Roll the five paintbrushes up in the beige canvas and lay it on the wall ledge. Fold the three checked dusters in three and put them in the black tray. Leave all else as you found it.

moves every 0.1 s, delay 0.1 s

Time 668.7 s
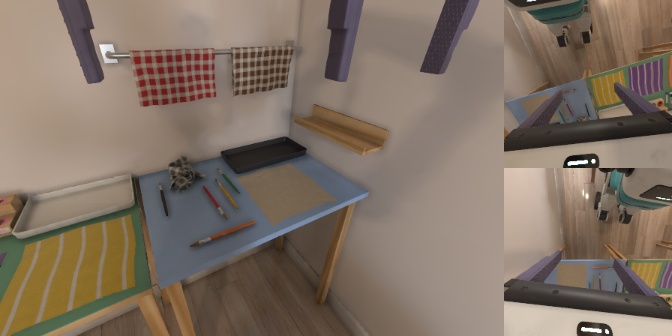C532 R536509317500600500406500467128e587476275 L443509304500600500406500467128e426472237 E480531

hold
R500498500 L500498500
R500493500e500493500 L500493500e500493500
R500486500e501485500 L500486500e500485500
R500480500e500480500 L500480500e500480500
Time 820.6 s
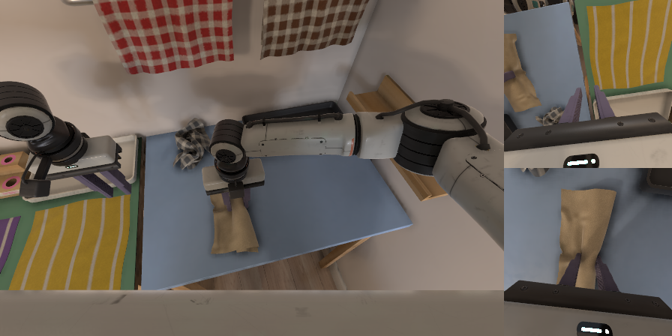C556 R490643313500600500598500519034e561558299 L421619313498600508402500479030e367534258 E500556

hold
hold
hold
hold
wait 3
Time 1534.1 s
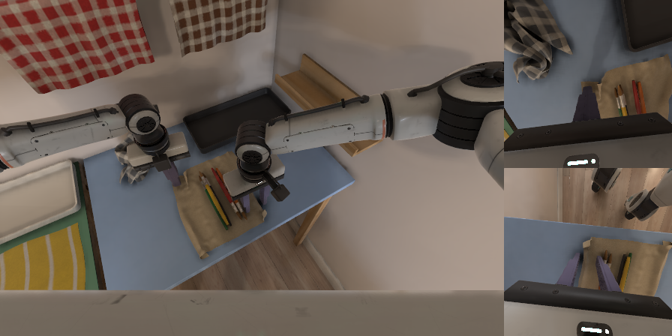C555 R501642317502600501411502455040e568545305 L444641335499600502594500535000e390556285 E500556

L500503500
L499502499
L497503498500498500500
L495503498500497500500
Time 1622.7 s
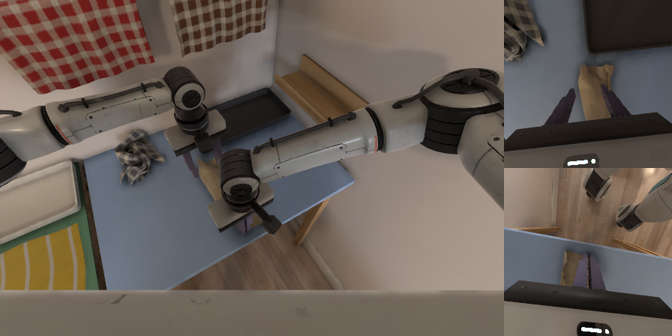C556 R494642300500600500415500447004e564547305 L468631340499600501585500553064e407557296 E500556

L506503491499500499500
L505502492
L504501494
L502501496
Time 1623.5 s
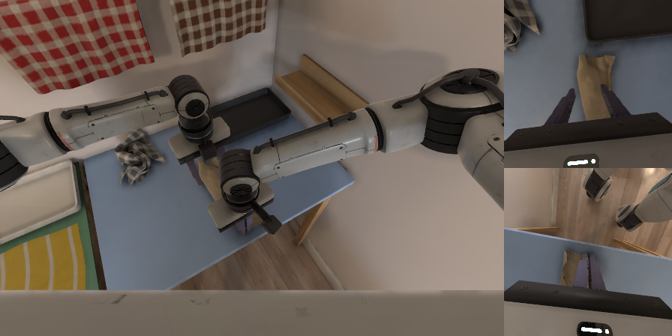C556 R494642300500600500415500447004e564547305 L471633335500600500585500553064e407559295 E500556

L501504500
L502505500500500500500
L502506500501500500506
L501506500
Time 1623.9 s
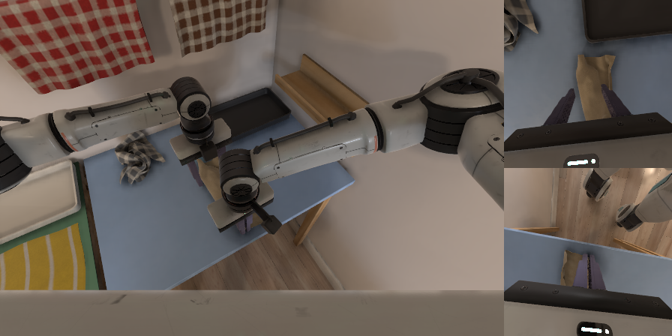C556 R494642300500600500415500447004e564547305 L471634335500600500585500553070e408559295 E500556

L501505500
L501505500
L501506500
L500506500
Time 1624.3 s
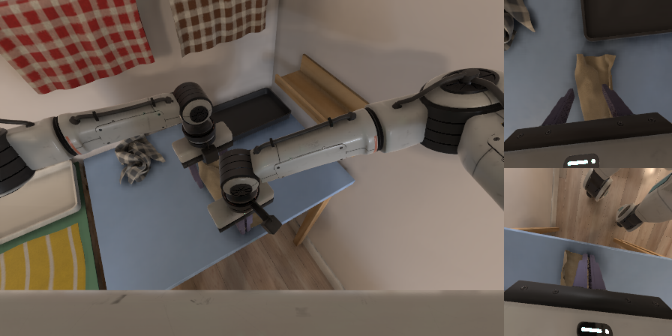C556 R494642300500600500415500447004e564547305 L472637335500600500585500553070e409560295 E500556

L500506500
L500505500
L500505500
L500506500
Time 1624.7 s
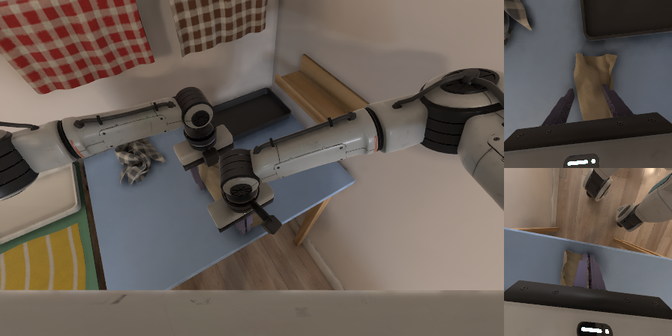C556 R494642300500600500415500447004e564547305 L472639335500600500585500553070e409561295 E500556

L500506500
L500506500
hold
hold
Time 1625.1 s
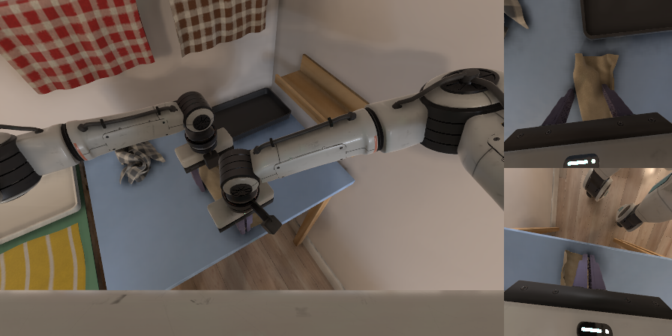C556 R494642300500600500415500447004e564547305 L472642335500600500585500553070e410563295 E500556

L500500500
hold
L500500500500500500497
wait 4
L500500500500500500497
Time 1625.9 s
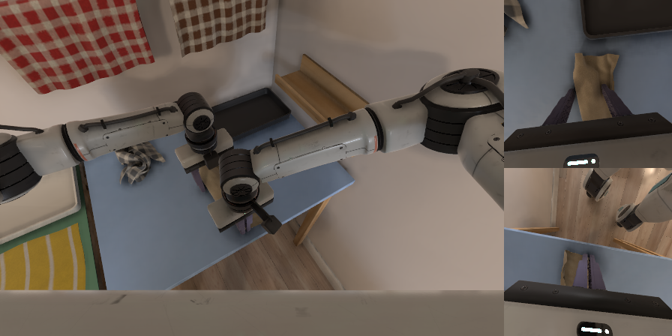C556 R494642300500600500415500447004e564547305 L472642335500600500585500553067e410563295 E500556

hold
L500500500500500500497
hold
L499500500500500500497
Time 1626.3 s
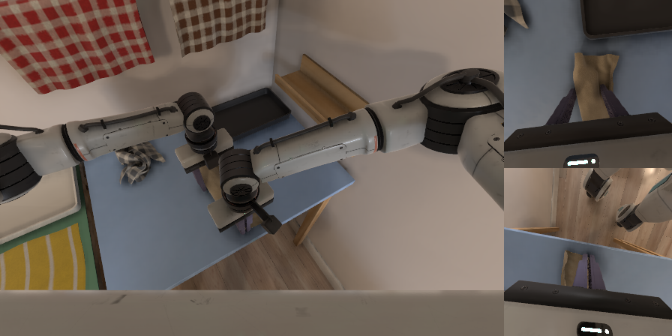C556 R494642300500600500415500447004e564547305 L472642335500600500585500553061e410563295 E500556

hold
L500500500
hold
hold
L500500500500500500497
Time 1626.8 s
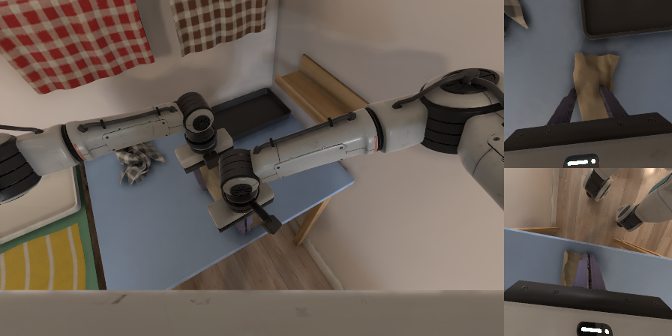C556 R494642300500600500415500447004e564547305 L472642335500600500585500553058e409563294 E500556

hold
L500500500500500500497
hold
L500500500500500500497
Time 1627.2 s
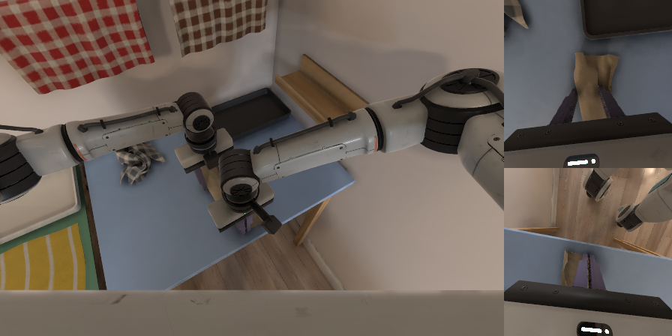C556 R494642300500600500415500447004e564547305 L472642335500600500585500553052e410563295 E500556

hold
L500500500500500500497
hold
L500500500500500500497
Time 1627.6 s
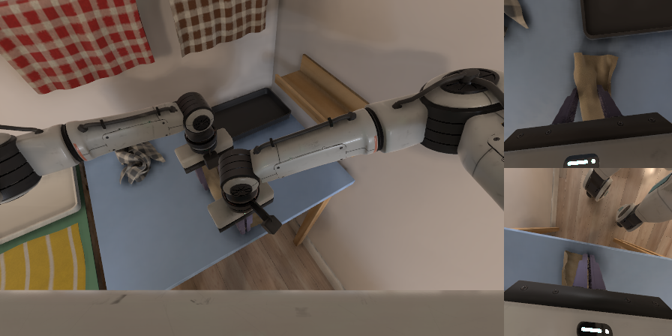C556 R494642300500600500415500447004e564547305 L472642335500600500585500553046e410563295 E500556

hold
hold
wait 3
L500501500500500500503
L500501500500500500497
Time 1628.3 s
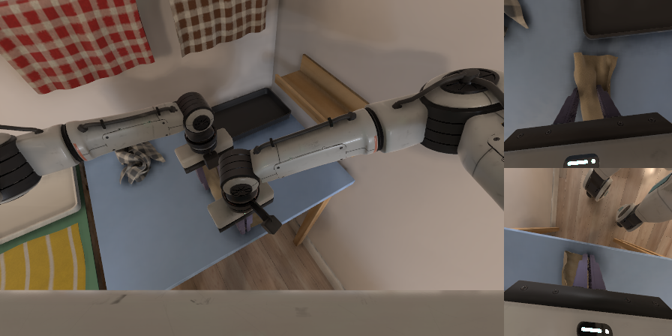C556 R494642300500600500415500447004e564547305 L472642335500600500585500553043e410563294 E500556

hold
L500500500500500500497
L500500500500500500497
hold
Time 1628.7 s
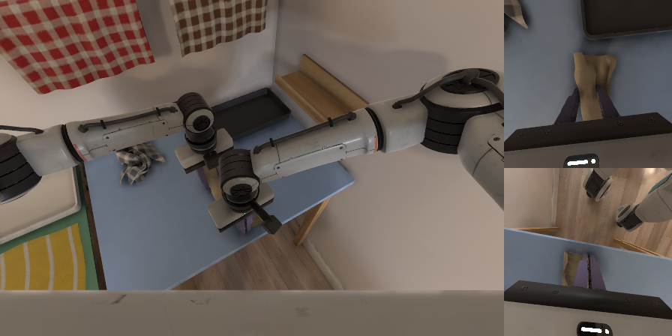C556 R494642300500600500415500447004e564547305 L472642335500600500585500553040e410563294 E500556

hold
hold
L500500500500500500497
hold
